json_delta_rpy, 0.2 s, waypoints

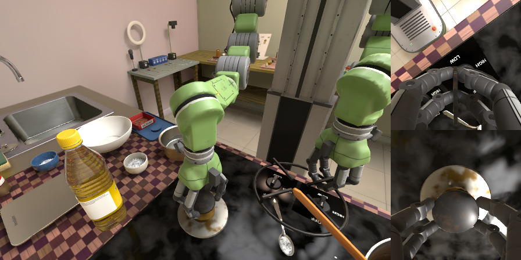R 596 3 49, -1 1 -100, -99 14 1, 55, tips 19 -36 147, 18 35 147, -18 33 146, -18 -33 146. L 369 212 71, -4 2 -100, 55 84 0, 0, tips 19 6 146, 18 -9 146, -18 -5 145, -18 5 146. Base. Camera 797 192 444, -59 -58 -56, -68 74 -5

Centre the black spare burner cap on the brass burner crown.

{"right": {"position": {"x": 0.1, "y": 0.7, "z": -16.5}, "rotation": {"roll": -0.4, "pitch": -0.1, "yaw": 0.0}, "grip": 0.32, "thumb": {"thumb_x": -0.2, "thumb_y": 8.5, "thumb_z": -1.6}, "index": {"index_x": 0.0, "index_y": -13.4, "index_z": -2.6}, "middle": {"middle_x": 0.0, "middle_y": -12.2, "middle_z": -2.6}, "ring": {"ring_x": 0.0, "ring_y": 12.3, "ring_z": -2.6}}, "left": {"position": {"x": 0.2, "y": 0.0, "z": 0.5}, "rotation": {"roll": 0.3, "pitch": 0.1, "yaw": 0.0}, "thumb": {"thumb_x": -0.1, "thumb_y": -23.2, "thumb_z": -13.6}, "index": {"index_x": 2.0, "index_y": 33.0, "index_z": -20.0}, "middle": {"middle_x": 0.0, "middle_y": 29.2, "middle_z": -19.2}, "ring": {"ring_x": 0.0, "ring_y": -30.3, "ring_z": -20.9}}, "base": {"forward": -0.4, "left": -0.1, "turn_left": 0.0}}
